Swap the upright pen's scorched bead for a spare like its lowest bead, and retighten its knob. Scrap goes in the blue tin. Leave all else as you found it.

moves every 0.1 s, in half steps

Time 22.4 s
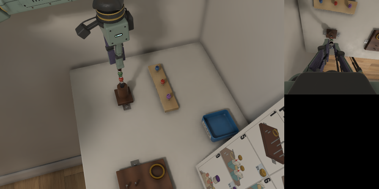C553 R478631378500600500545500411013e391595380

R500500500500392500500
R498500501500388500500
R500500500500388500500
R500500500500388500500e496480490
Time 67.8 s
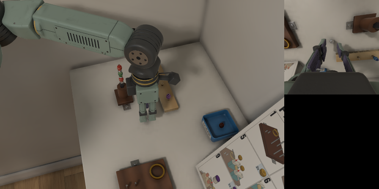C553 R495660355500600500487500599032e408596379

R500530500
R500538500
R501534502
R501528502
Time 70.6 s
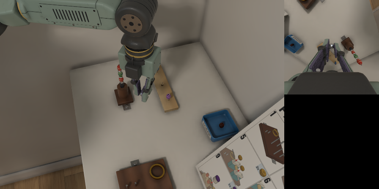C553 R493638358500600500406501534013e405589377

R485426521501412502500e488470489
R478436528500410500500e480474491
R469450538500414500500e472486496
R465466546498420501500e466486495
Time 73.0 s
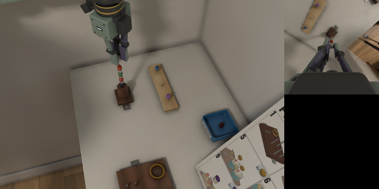C553 R477627378500600500441500420013e389585376

R500512500
R500510500
R500508500
R500506500
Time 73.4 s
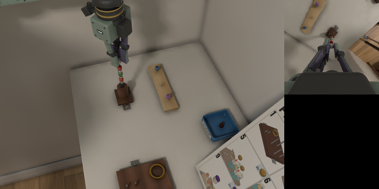C553 R477630378500600500441500420013e389586376

R500506500
R500508500
R500508500
R500506500
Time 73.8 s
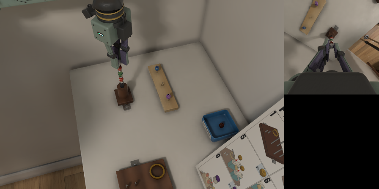C553 R477631378500600500441500420013e388587376

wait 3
R500504500
hold
hold
R500504500500544500500
R502504499500588500500
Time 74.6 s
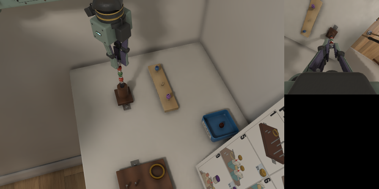C553 R477631378500600500425500434013e388588377

R502504499500606500500e511540517
R500504500500610500500
R500504500500608500500
R500504500500610500500e499508503
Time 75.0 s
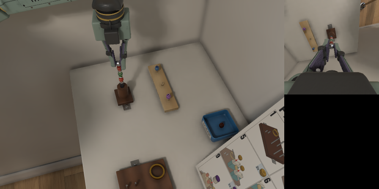C553 R477631378500600500400500508013e390595380

R501504502500612500500
R500504500500608500500e500500500
R500504500500608500500e497498499
R500504500500608500500e498504501
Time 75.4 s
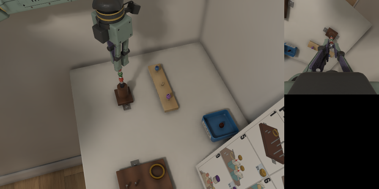C553 R477631378500600500436500577013e391595380

R501504502500610500500e500500500
R503504501500610500500
R500504500500608500500e497496499
R500504500500608500500
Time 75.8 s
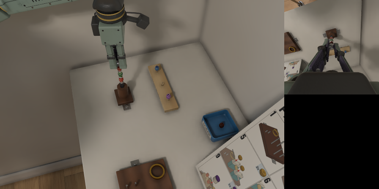C553 R477631378500600500512500599013e391595380

R500504500500610500500e496496498
R500504500500610500500e499496498
R500504500498608501500
R500504500498608501500e500500500
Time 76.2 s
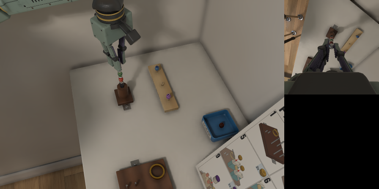C553 R477631378500600500580500560013e391596380

R500504500500608500500
R500504500500606500500e497498499
R501504502500608500500e499496498
R501504502500608500500e500500500
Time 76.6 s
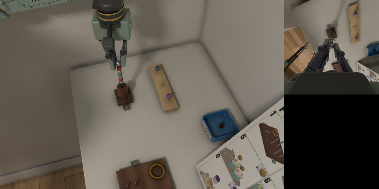C553 R477631378500600500599500485013e391595380

R500504500500608500500e497498499
R500504500500610500500
R500504500500608500500e498504501
R500504500500606500500e499496498
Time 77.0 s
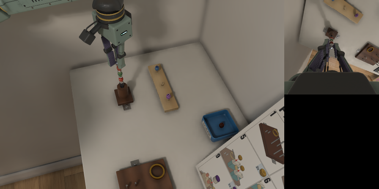C553 R477631378500600500558500419013e391595380

R500504500500588500500
R500504500500564500500
R501504502500534500500
R501504502500512500500
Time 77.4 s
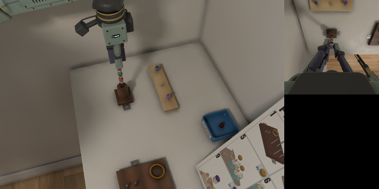C553 R477631378500600500523500403013e391597380

hold
hold
R500504500500500500510
R500504500500500500508
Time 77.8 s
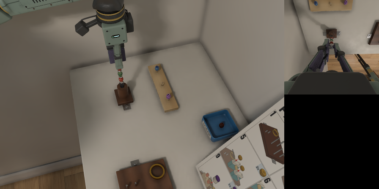C553 R477632378499600500521500402016e391597380

hold
hold
R500498500500490500500
R500498500500452500500
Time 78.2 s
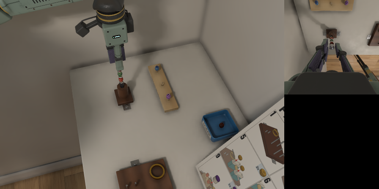C553 R477632378499600500529500404022e391597380

R500500500502412499500
R500500500502394499500e489462486
R500500500500388500500
R500498500499388498500
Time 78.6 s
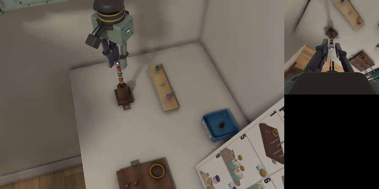C553 R477632378500600500588501453022e389590378

R500498500499390498500
R500500500500388500500e497490495
R500500500500388500500e500498500
R500500500500388500500e501504502
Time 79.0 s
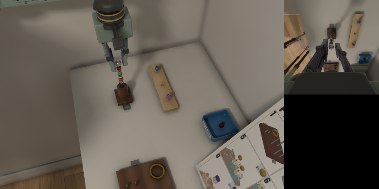C553 R477632378500600500594500533022e388586376

R500498500500388500500e500500500
R502500499500390500500e501504502
R500500500500388500500e499496498
R500500500500390500500e498502501
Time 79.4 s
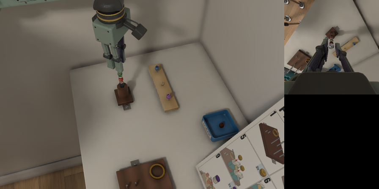C553 R477631378500600500540500592022e389586376

R500500500500388500500e500500500
R500500500500388500500e501504502
R500500500500386500500e499498498
R500500500500388500500e500500500
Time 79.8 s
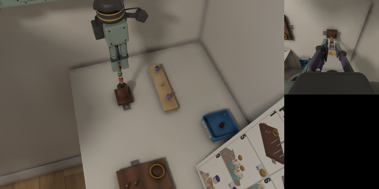C553 R477631378500600500459500591022e389586376

R500500500500388500500e500498500
R500500500500386500500e501504502
R500500500500388500500e500500500
R500500500500388500500e501502502
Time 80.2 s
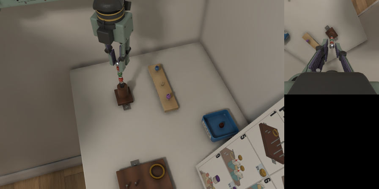C553 R477631378500600500405500531022e389587376

R500498500500388500500e499496498
R500500500500388500500e500502500
R500500500500388500500e500500500
R500500500500388500500e501502502
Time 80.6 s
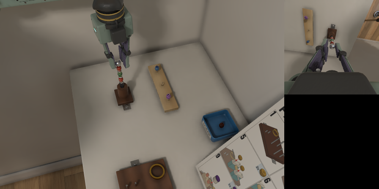C553 R477631378500600500413500450022e388586376

R500500500500390500500
R500500500500408500500e498480489
R500498500500428500500
R500500500500462500500
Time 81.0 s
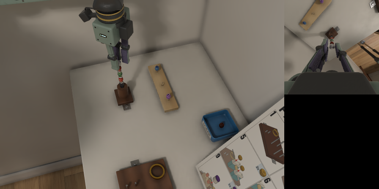C553 R477631378500600500458500409022e388583375

R500500500500486500500
hold
R500500500500500500479
hold
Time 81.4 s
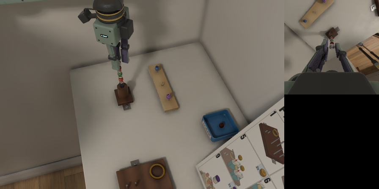C553 R477631378500600500460500408020e388582374

hold
hold
hold
hold
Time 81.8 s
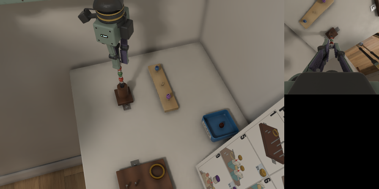C553 R477631378500600500460500408014e388582374

hold
hold
R500500500500508500500
R500500500500546500500
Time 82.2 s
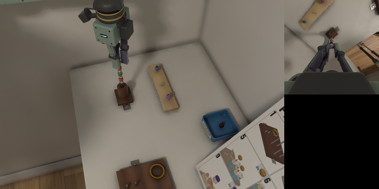C553 R477631378500600500455500411014e388583374

R500500500500588500500
R500500500500608500500
R500500500500612500500
R500500500500612500500e509542518
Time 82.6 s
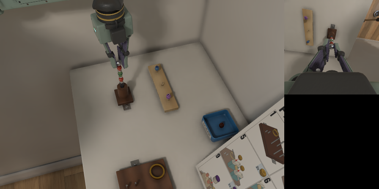C553 R477631378500600500404500471014e389589378

R500500500500610500500
R501502502500610500500
R501502502500612500500e501506502
R500502500500612500500
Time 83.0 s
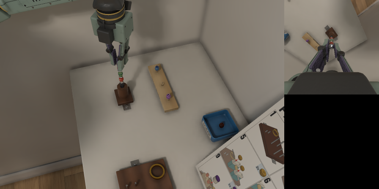C553 R477631378500600500413500550014e391595380

R500500500502612499500e496494498
R500500500500614500500e497498499
R500500500500614500500e497496499
R500500500500612500500e500500500
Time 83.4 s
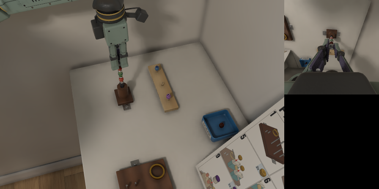C553 R477631378500600500479500598014e391595380

R500500500500610500500e501504502
R500500500500610500500e499498498
R502500499500612500500
R500500500500614500500e499496498
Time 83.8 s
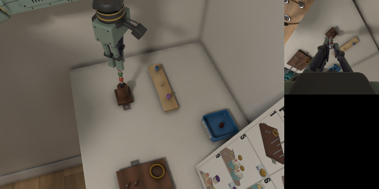C553 R478631378500600500558500581014e391596380

R500500500500614500500e500496500
R500500500500610500500e497496499
R500502500500612500500e500500500
R500502500500612500500e501506502
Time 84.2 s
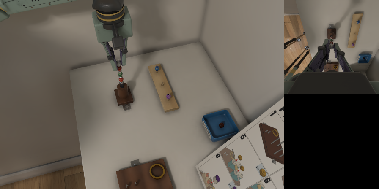C553 R477631378500600500599500512014e390595380

R500500500500612500500e499498498
R500500500500612500500
R500500500500610500500e499496498
R500502500500612500500e500496500
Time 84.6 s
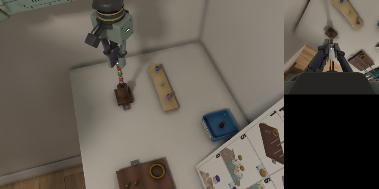C553 R477631378500600500576500435013e390595380

R500500500500610500500
R500502500500594500500
R500502500500574500500
R500500500500542500500
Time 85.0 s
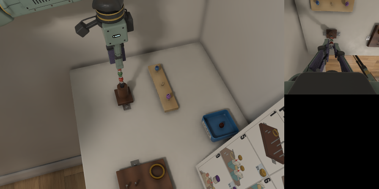C553 R477631378500600500523500403013e392599381

R500502500500516500500
hold
hold
R500502500500498500510
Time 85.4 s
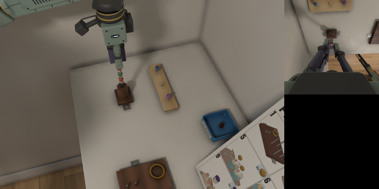C553 R477631378500600500520500402014e392599381

R500500500500500500508
R500500500
hold
R500500500500492500500
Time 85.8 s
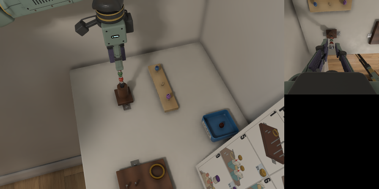C553 R477631378500600500520500402022e392599381

R500500500500452500500
R500500500500412500500
R500500500500394500500
R500500500500388500500e489462486
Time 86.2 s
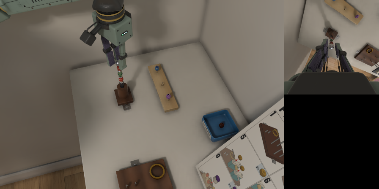C553 R477632378500600500575500434022e391595380

R500500500500390500500
R500498500500388500500
R500498500500388500500
R500500500500388500500e495480492
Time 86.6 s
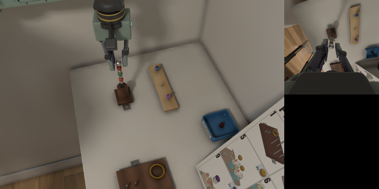C553 R477631378499600500599500511022e389587377

R500500500499390498500e495492496
R500500500499388498500e497500499
R500500500500388500500e499498498
R500500500500388500500e501502502
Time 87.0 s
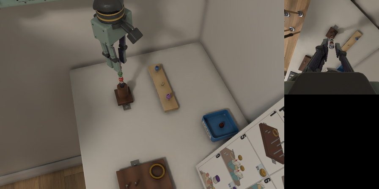C553 R477631378500600500559500581022e388586376

R500500500500388500500e500500500
R500500500500390500500e501502502
R500500500500386500500e500500500
R500500500500386500500e500502500
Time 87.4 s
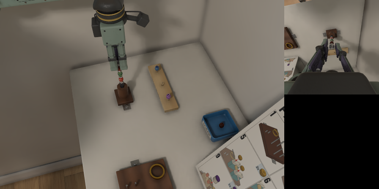C553 R477631378500600500480500598022e389586376

R500500500500386500500e499498498
R500498500500390500500e500500500
R500500500500390500500e500498500
R500500500500390500500e501502502
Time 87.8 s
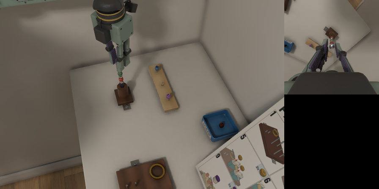C553 R477631378500600500414500552022e388586376

R500500500500386500500e500498500
R500500500500388500500e500502500
R500500500500386500500e499500498
R500500500500388500500e500502500
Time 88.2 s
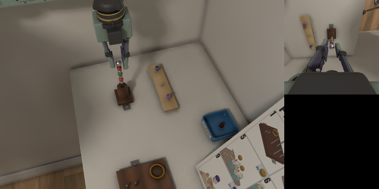C553 R477631378500600500404500471022e388586376

R500500500500388500500e500498500
R500500500500392500500
R500500500500404500500e498478489
R500500500500428500500e501504502
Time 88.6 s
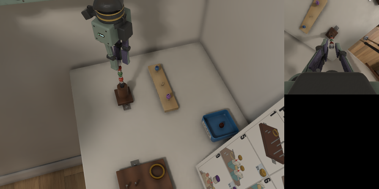C553 R477631378500600500449500414022e388583375

R500500500500460500500
hold
hold
R500500500500500500478
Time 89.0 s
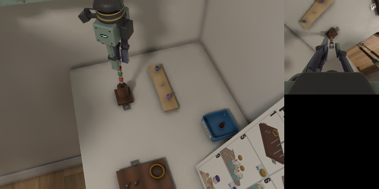C553 R477631378500600500459500409022e388585375

hold
hold
hold
hold
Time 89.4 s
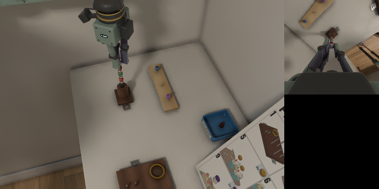C553 R477631378500600500459500409014e388585375

hold
hold
hold
R500500500500508500500
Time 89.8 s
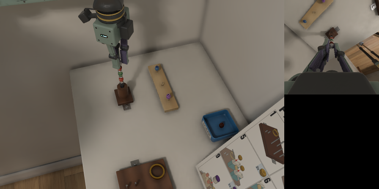C553 R477631378500600500458500409013e388585375

R500500500500546500500e503524512
R500500500500588500500
R500500500500608500500
R500500500500610500500
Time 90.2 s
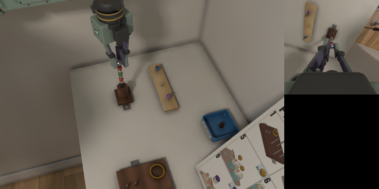C553 R477631378500600500412500453013e389591378

R500500500500610500500
R500500500500610500500e506518506
R500502500500610500500e501506502
R500500500500610500500e501506502
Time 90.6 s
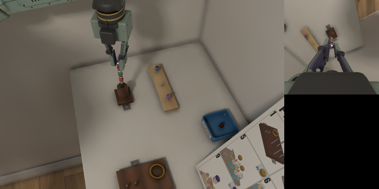C553 R477631378500600500405500532013e390595380

R500500500500612500500e500498500
R500500500500612500500
R500500500500612500500e499494498
R500500500500614500500
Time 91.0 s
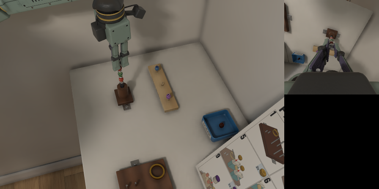C553 R477631378500600500460500592013e391595380

R500500500500614500500e499496498
R500502500500610500500e499496498
R500500500500612500500e500502500
R500500500500612500500e499496498
